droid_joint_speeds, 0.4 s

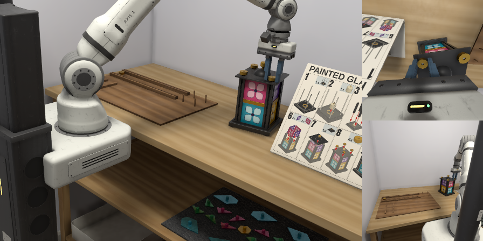R joints 31 34 81 0 65 140, 583 -310 200, 0 0 -100, -16 99 0, 26. Torso joints 508. Base. Camera -669 -1005 626, 70 60 -39, 67 -74 6

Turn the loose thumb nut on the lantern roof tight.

[0.00, 0.00, 0.00, 0.00, 0.00, 0.08, 1.00, 0.000, 0.000, 0.000, 0.000]
